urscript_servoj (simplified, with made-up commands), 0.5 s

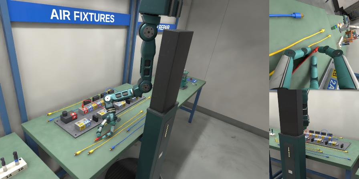R joints -42 -12 81 43 -89 -25, 130 287 21, -17 81 -56, 79 45 41, 25, tips 0 -20 152, 19 11 153, -18 10 152. Torso joints 832. Base. Camera -463 875 730, 50 -76 -41, -80 -59 12
servoj([-0.7392, -0.2056, 1.4100, 0.7430, -1.5541, -0.4407])
rq_move(212)
set_thumb([0.000, -0.020, 0.152])
set_index([0.019, 0.011, 0.153])
set_middle([-0.018, 0.010, 0.152])
set_torso([0.832])
set_base([0.000, 0.000, 0.0000])

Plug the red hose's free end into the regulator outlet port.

servoj([-0.7751, -0.1843, 1.3847, 0.7550, -1.5288, -0.4179])
rq_move(205)
set_thumb([0.000, -0.024, 0.154])
set_index([0.018, 0.011, 0.153])
set_middle([-0.020, 0.012, 0.153])
